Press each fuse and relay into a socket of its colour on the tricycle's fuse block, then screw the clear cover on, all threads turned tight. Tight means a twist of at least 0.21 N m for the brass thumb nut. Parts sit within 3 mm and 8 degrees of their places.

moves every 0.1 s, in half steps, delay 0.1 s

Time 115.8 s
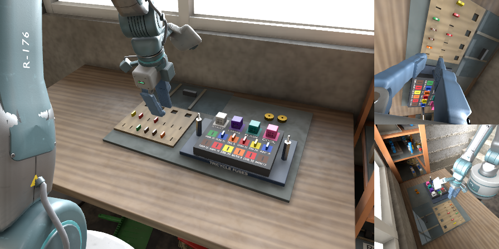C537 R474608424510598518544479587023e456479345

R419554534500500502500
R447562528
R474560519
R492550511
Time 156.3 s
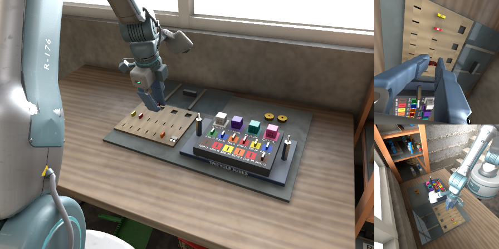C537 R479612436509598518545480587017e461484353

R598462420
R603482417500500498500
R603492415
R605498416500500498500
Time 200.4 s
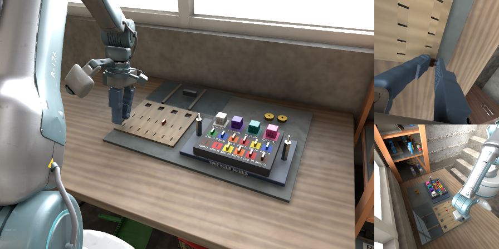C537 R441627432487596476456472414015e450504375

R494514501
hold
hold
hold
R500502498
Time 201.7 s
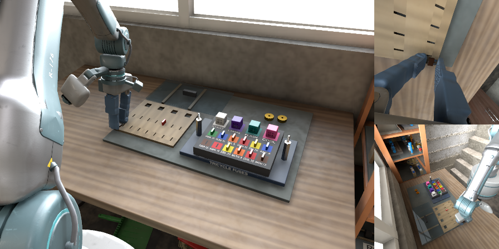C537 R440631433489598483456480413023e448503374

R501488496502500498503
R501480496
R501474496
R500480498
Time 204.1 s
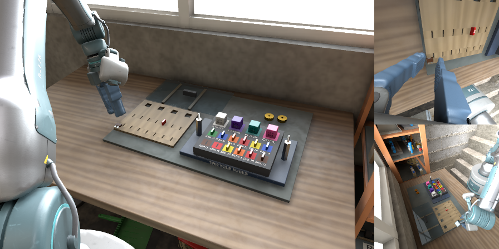C537 R445623436526594477571465439026e439505375

R502508500497450493500
R504520499499468496500
R502528498500486498500
R501522496
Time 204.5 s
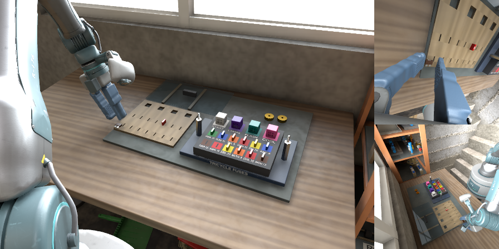C537 R446627437534592483582462458026e436506376

R500506498
hold
hold
hold
R500504498500500500496
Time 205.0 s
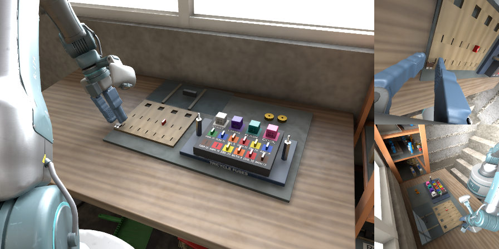C537 R445628437534592483582462458026e436507376

R499510496
R501512496
R501510496
R503506496
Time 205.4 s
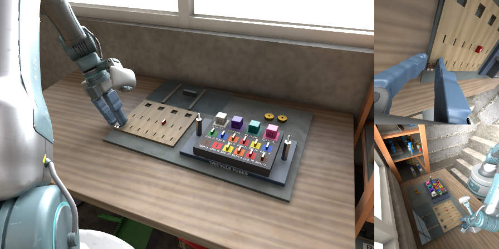C537 R445630437534592483582462458022e436508377

R501504496
R500500498
R500500498500500500496
hold
hold
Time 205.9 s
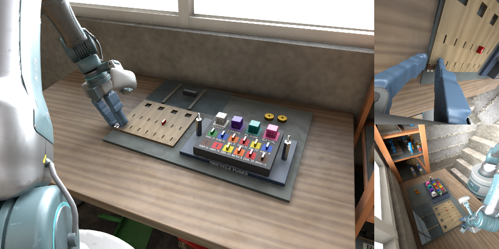C537 R446631436534592483582462458020e435509377

R500500498502500500497
hold
hold
R500500498500500502497
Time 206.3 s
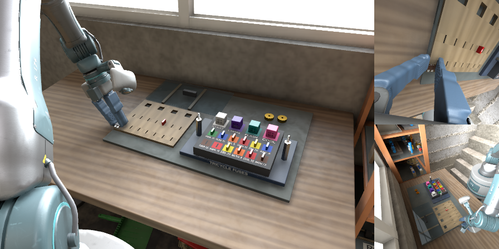C537 R446631436534592483582462458017e435508377

R500498498
R500496498
R500490498
R500482498
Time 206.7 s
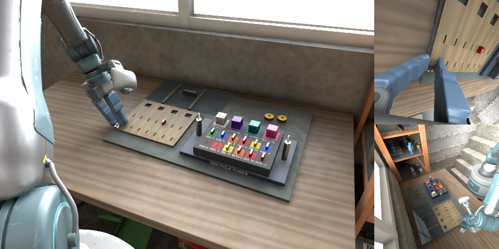C537 R446631437534593483583462458016e436508377

R500478498
R500484498
hold
hold
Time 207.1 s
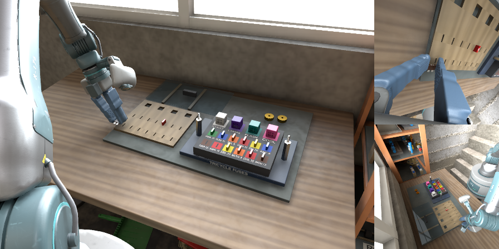C537 R445628437534593483583462458016e436507376

hold
R501472496
R500448498
R500432498505506497500
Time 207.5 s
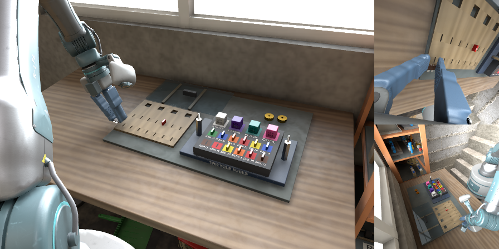C537 R445623437534593483583462458016e436504374

R503436496511514496500
R507454495518526493500
R513476495522534490500
R516492493523540486500
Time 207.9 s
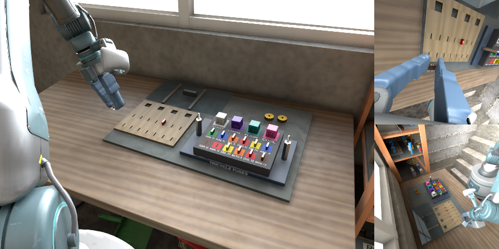C537 R447614436535593488573465441016e437498369

R516494491524540484500
R515494489522540482500
R517494489519538479500
R517494489517538479500
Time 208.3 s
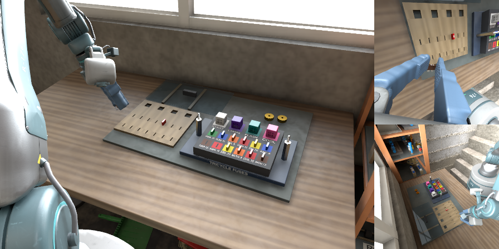C537 R450614435544590491548468418016e436497367

R517496489517538477500
R517494489515540475500
R517496489514540474500
R517496489510540473500
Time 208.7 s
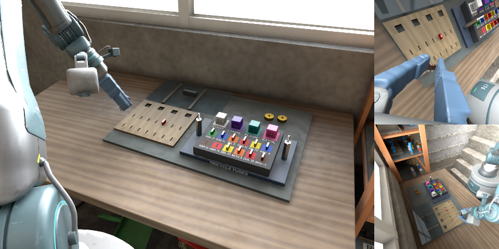C537 R453613433555582487518473405016e433500370

R515496487508538473500
R515494487506538473500
R515494485504538472500
R513494484500540471500
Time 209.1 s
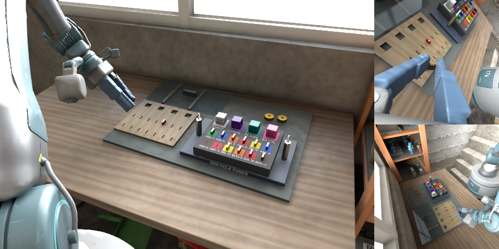C537 R456613431565572474486477404016e431507375

R511496484498540471500
R511496486495540473500
R513496486494540472500
R511498486489540473500
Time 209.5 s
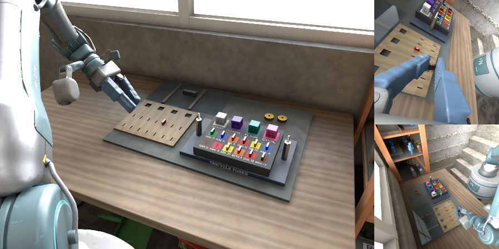C537 R458612429567558453455481413016e431520383

R509500486487538475500
R507500487487538475500
R503506486486536477500
R502530490489524485500
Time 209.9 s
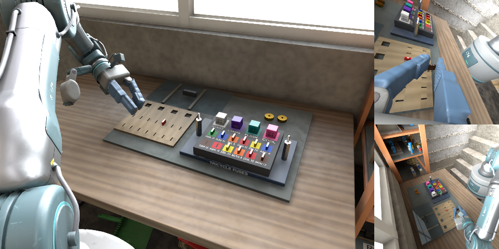C537 R460614426558540429428484432016e434536391

R501552494495510495500
R501554494498502498500
R501542496
R500522498
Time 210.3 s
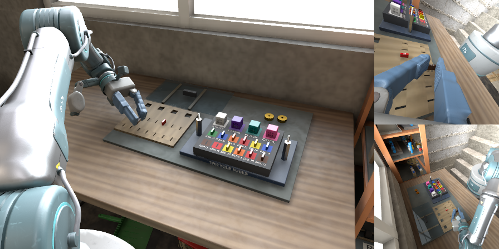C537 R460623426557537427426484434016e435547394

R502506498502500502500
hold
hold
R500502498502500502500
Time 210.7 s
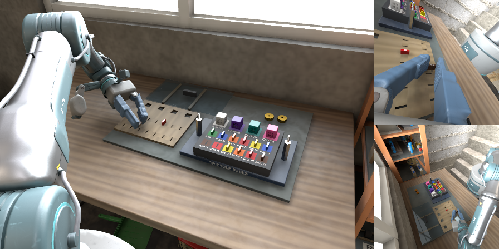C537 R460624426557538427426484434016e435548395

R500506498501500504500
R501506496
R501504496
R500502498
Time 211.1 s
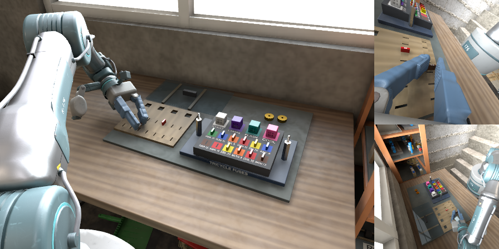C537 R460626426556539427427483434016e435548395

R500502498
R500502498
R500502498
R500502498
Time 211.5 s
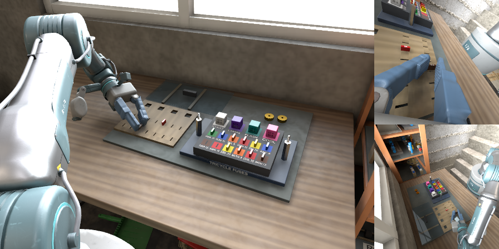C537 R460627426556539427427483434016e435549395

hold
hold
R498498498
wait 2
R500498498500500500504
hold
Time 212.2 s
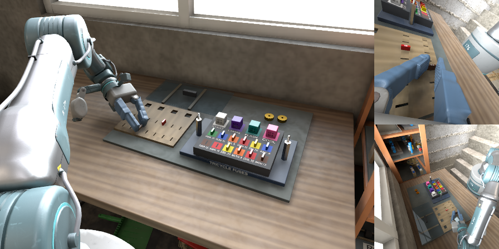C537 R460627426556539427427483434016e435550395

R501498496502500500506
hold
R503500495
hold
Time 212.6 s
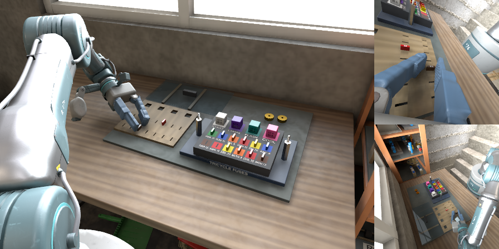C537 R459627426556540427426484434023e435549395

R501498496
R501494496
R501486496
R501478496
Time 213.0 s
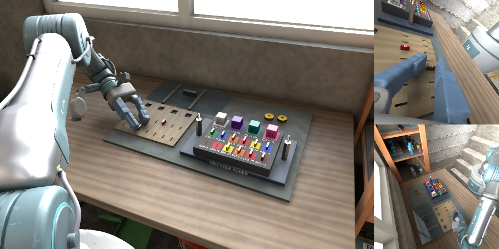C537 R459627426556540427427484434024e435548395

R501470496
R501462496
R500464498
R500478498
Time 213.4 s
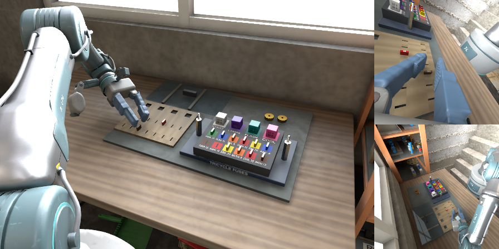C537 R459620426556540427427484434024e435543393

hold
hold
hold
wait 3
R499494494512538509500
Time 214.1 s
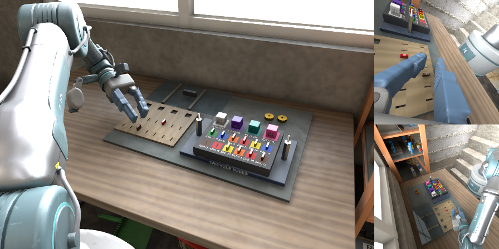C537 R459619426556540427427483434024e435543393

R497492493525574515500
R506490501533594517500
R507494506534596511500
R512496509538598506500
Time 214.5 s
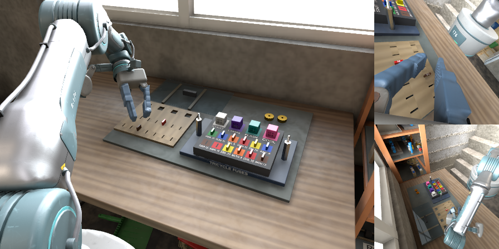C537 R459618426513556418405484473024e453539393

R518496514539598500500
R525496517538596494500
R530498521537596489500
R532500521534596483500
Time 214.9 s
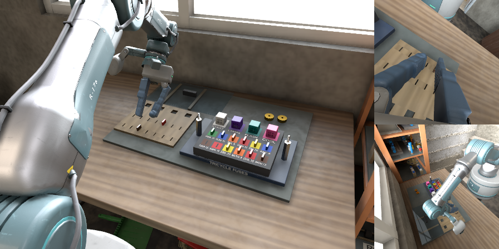C537 R463619430465575444408484535024e470520383

R532502521531596478500
R532504521528594473500
R535506519525594470500
R533506517518592465500
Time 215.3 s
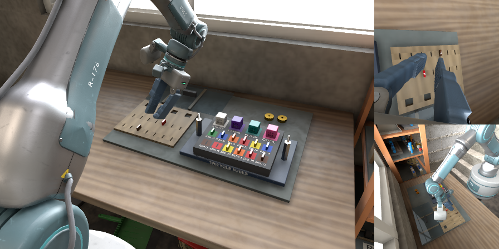C537 R470620434455589490447483583024e475501368

R530508514512592464500
R524510513507584465500
R521510508503576466500
R515510505498570469500
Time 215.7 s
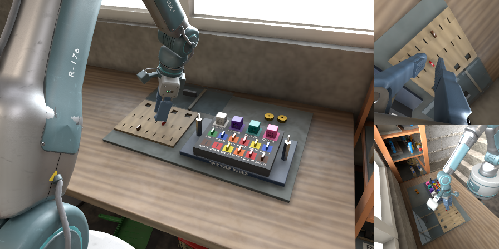C537 R476622437480596518503482598024e468492361

R509510504495564473500
R508510502493558476500
R506506501495540483500
R504500501
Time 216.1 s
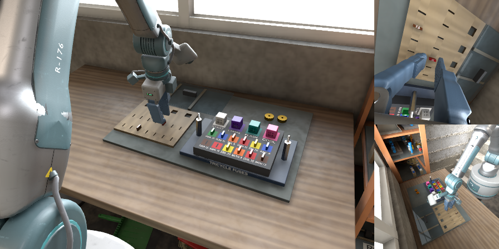C537 R478625438506598518541481589024e462492362

hold
hold
R502512500
R502524500
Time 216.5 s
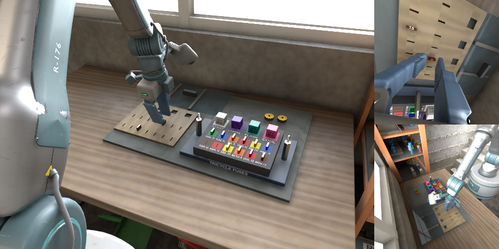C537 R478625438509598518544480588024e461492363

R502528500
R502520500
R500510498
R499504494
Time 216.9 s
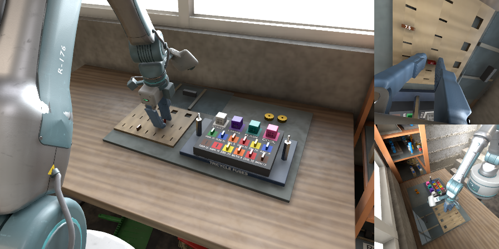C537 R479630439509598518544480588024e462495366

hold
R499498496500500500476
hold
hold
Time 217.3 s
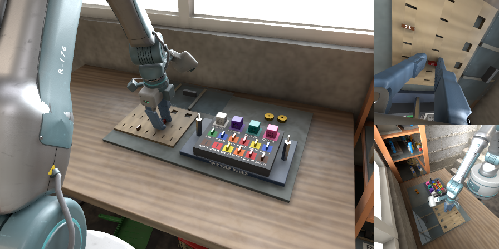C537 R478630438509598518544480588022e462495366

hold
hold
hold
R500494498
R500480498
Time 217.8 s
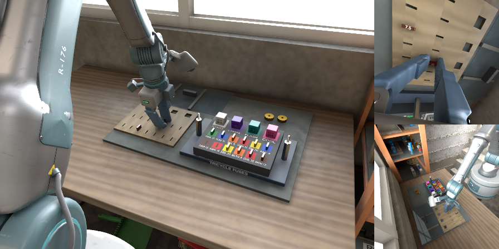C537 R478631438509598518544480588017e462495366

R503460496
R508432489
R519416479
R541414460
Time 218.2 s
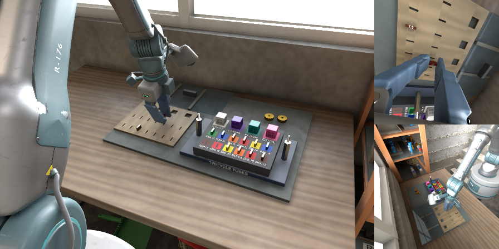C537 R479621437509598518544480588017e462489358

R564426438500500498500
R582450419
R588472410
R588492410500502500500
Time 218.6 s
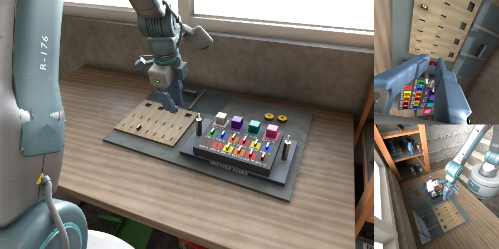C537 R493608424509598519544479588017e467480344

R585504414
R578516420500500498500
R567524432
R547536451500500498500
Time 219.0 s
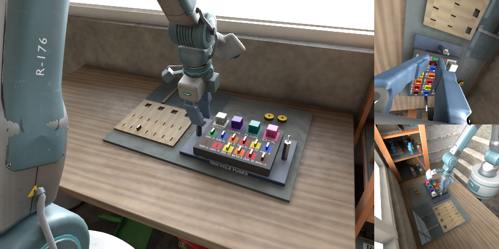C537 R510610408509598520544478587017e474478338

R531542468
R514540482
R504530493
R498514498
